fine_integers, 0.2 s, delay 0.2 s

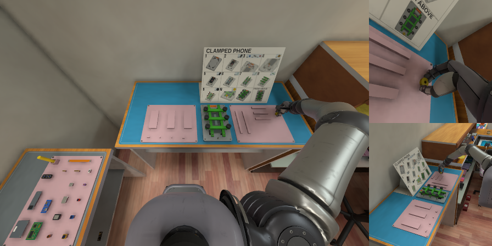R 542 -553 13, 0 0 -100, 90 -43 0, 16, tips 12 22 105, 20 51 106, 6 49 106, -8 34 55. Base. Head 0 59. Camera 118 -2 602, 52 0 -86, 0 -100 0
54200,-55267,1268,26543,16771,-18,1587,1230,2185,10492,2023,5132,10587,583,4931,10582,-841,3368,5506,0,0,0,17,10292

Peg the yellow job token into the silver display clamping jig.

54153,-55258,1898,26560,16770,-44,21,1346,3743,10059,1866,4449,10355,463,4479,10359,-841,3370,5169,3,-7,-1,11,10291
